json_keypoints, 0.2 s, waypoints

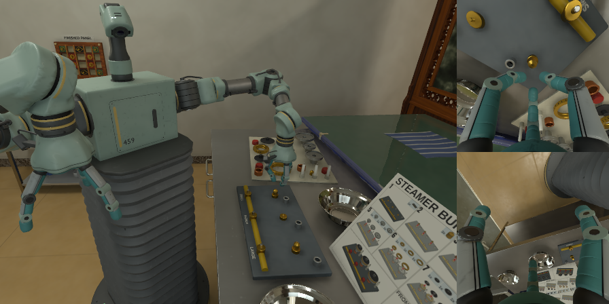R 367 -265 317, 0 0 -100, 0 100 0, 142, tips 0 -82 147, 71 41 147, -71 41 147. L 369 399 90, 0 0 -100, -89 -46 0, 26, tips 0 21 147, 18 -11 147, -18 -10 146. Base. Camera 853 -349 641, -64 62 -45, 69 72 2
{"right": {"points": [367.1, -264.8, 436.8, 366.8, -345.6, 316.7, 366.9, -183.5, 317.0], "thumb": [0.0, -81.8, 146.7], "index": [70.7, 40.8, 146.7], "middle": [-70.7, 40.8, 146.7]}, "left": {"points": [368.2, 399.4, 209.5, 348.2, 388.6, 89.5, 389.2, 409.6, 89.6], "thumb": [0.0, 21.2, 146.9], "index": [17.9, -11.1, 146.8], "middle": [-18.3, -9.9, 146.4]}, "base": [0.0, 0.0, 0.000]}

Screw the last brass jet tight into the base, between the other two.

{"right": {"points": [367.1, -264.3, 436.9, 366.8, -345.1, 316.8, 366.9, -183.0, 317.1]}, "left": {"points": [367.9, 444.1, 225.1, 357.2, 423.7, 105.1, 379.7, 464.5, 105.2], "index": [18.8, -10.6, 146.3], "middle": [-18.6, -10.2, 146.6]}, "base": [0.1, -0.2, 0.000]}
